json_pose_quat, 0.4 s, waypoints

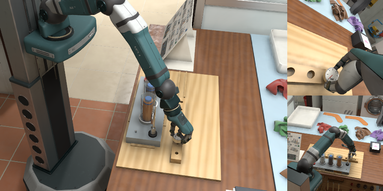R 680 -116 73, -19 4 -98, 96 -21 -19, 22, tips 16 20 124, 14 69 125, 7 44 68. Base. Camera 923 -1009 1096, -31 68 -66, 90 43 3
{"arm": {"position": [0.680, -0.116, 0.073], "rotation": [0.076, -0.774, -0.625, 0.060], "gripper": 0.022, "thumb": [0.016, 0.020, 0.124], "index": [0.014, 0.069, 0.125], "middle": [0.007, 0.044, 0.068]}, "base": [0.000, 0.000, 0.000]}

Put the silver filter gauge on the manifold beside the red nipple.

{"arm": {"position": [0.685, -0.040, 0.095], "rotation": [0.072, -0.735, -0.671, 0.063], "gripper": 0.007, "thumb": [0.017, 0.046, 0.117], "index": [0.019, 0.041, 0.115], "middle": [0.007, 0.044, 0.065]}}
